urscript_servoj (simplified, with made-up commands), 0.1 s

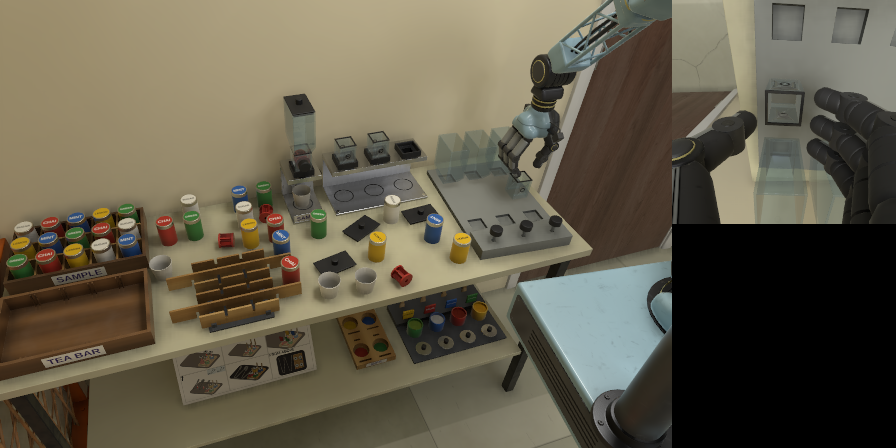R joints 23 58 16 84 -22 41 -90, 805 -166 126, -1 0 -100, -4 100 0, 55, tips 0 -40 176, 30 38 178, 0 38 178, -30 38 178. Torso joints 609. Base. Camera -281 600 962, 73 -15 -66, -19 -98 1
servoj([0.4033, 1.0187, 0.2870, 1.4678, -0.3806, 0.7166, -1.5675])
rq_move(163)
set_thumb([0.000, -0.040, 0.176])
set_index([0.030, 0.038, 0.178])
set_middle([0.000, 0.038, 0.178])
set_ring([-0.030, 0.038, 0.178])
set_torso([0.609])
set_base([0.000, 0.000, 0.0000])

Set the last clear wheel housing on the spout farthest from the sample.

servoj([0.4004, 1.0327, 0.2831, 1.4621, -0.3837, 0.7081, -1.5656])
